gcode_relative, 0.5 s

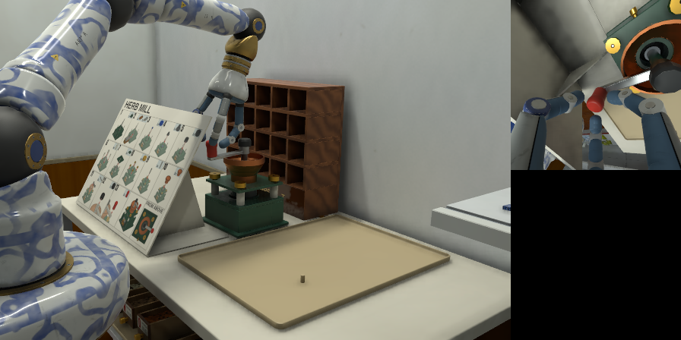R 505 200 1029, -35 0 -94, 46 -87 -17, 36, tips 0 -26 146, 22 13 146, -23 13 147. Base. Camera -52 -717 1219, 57 79 -23, 81 -59 1

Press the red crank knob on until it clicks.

G91 G1 X37.0 Y4.5 Z71.0 A-0.5 B-15.7 C0.6 S36.6
